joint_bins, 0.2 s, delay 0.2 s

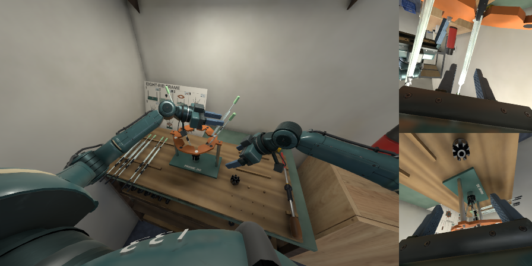R joints 78 32 -88 101 83 -53 -9, 479 7 935, 16 55 -82, -97 26 -1, 96. L joints 41 40 -35 95 104 -47 -49, 561 98 1035, 39 -89 -25, 92 40 1, 36. Torso joints 405. Base. Head 19 40. Camera 110 28 1342, 72 25 -64, 33 -95 0

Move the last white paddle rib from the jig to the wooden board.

128 128 128 128 128 128 128 223 128 128 128 128 128 128 128 0 128 128 128 128 128 128
